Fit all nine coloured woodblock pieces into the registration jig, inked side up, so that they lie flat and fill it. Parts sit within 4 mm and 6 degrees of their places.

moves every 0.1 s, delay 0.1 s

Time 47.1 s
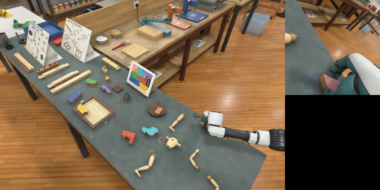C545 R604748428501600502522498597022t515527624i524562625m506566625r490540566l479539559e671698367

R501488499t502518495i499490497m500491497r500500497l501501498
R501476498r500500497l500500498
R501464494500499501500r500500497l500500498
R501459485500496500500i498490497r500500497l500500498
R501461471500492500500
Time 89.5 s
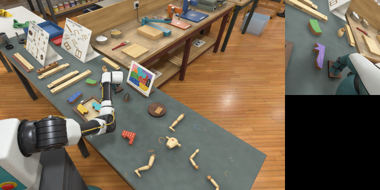C545 R448729491499600500463499593051t515514624i523579626m507580626r490540567l478539560e452695388

B521470559
B517475548
B513481537
B507489522
hold
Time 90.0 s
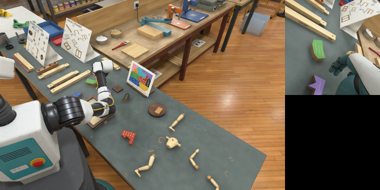C545 R426729514499600500446500584051t515514624i523579626m507580626r490540567l478539560e449695415

hold
hold
hold
hold
hold
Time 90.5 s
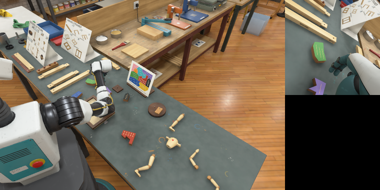C545 R425728514500600500446499584051t515514624i523579626m507580626r490540567l478539560e448695417

hold
hold
hold
hold
hold
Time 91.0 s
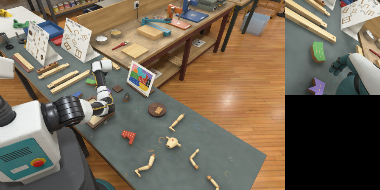C545 R425729514499600500446499584051t515514624i523579626m507580626r490540567l478539560e448695417

R493520497501499500500
R488540496501498501500
R489545495
R495533498t500505500i500495500m500494500
R499521498
